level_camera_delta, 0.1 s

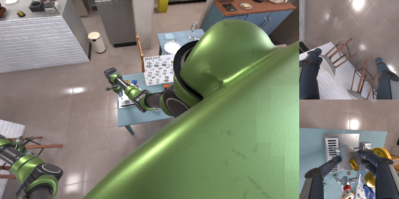R -265 852 513, -8 96 27, -29 -28 91, 39, tips 0 -27 145, 12 29 147, -12 29 147. L -780 772 49, -44 88 18, 64 45 -63, 126, tips 0 75 145, 12 -74 147, -12 -74 147. Base. Head -48 63. Camera 1816, 0 89 45, 100 0 0

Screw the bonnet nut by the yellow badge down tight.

R500500501500568502485t500519494i500483495m500482495 L501500500 B500500500
